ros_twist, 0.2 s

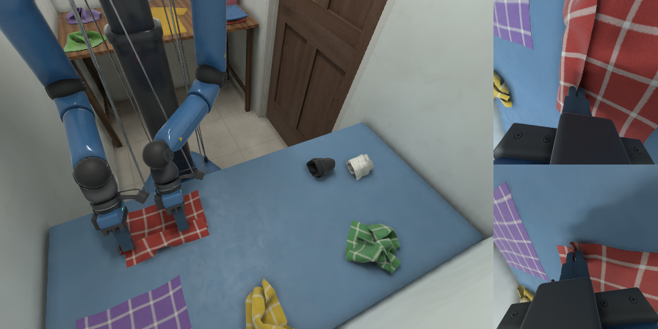R 466 -157 772, 52 3 -85, -85 -4 -52, 3. L 458 -3 770, 52 3 -85, -85 -4 -52, 2. Base. Camera 786 62 1444, -57 22 -79, 33 94 2

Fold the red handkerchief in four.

right_twist: {linear: {x: 0.034, y: -0.004, z: 0.011}, angular: {x: -0.04, y: 0.23, z: 0.04}}
right_gripper: {position: 0.006}
left_twist: {linear: {x: 0.033, y: 0.000, z: 0.014}, angular: {x: -0.04, y: 0.25, z: 0.01}}
left_gripper: {position: 0.005}
cmd_vel: {linear: {x: 0.000, y: 0.000}, angular: {z: 0.00}}
